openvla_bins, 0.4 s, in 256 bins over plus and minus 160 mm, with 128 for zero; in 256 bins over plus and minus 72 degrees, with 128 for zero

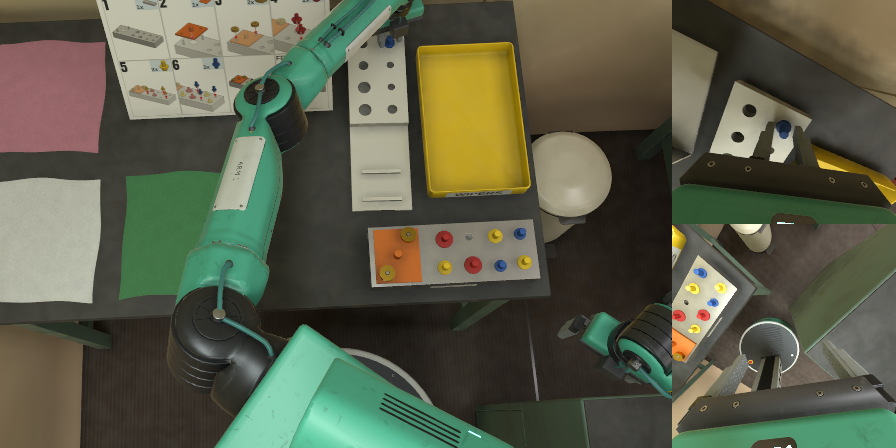R 411 203 1113, 0 26 97, 82 55 -15, 110. L 112 -386 1479, 1 26 97, 95 -32 7, 28. Base. Camera 2221, 0 -26 -97

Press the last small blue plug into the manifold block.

128 128 128 128 128 128 255 129 129 128 128 128 128 64 128 128 128
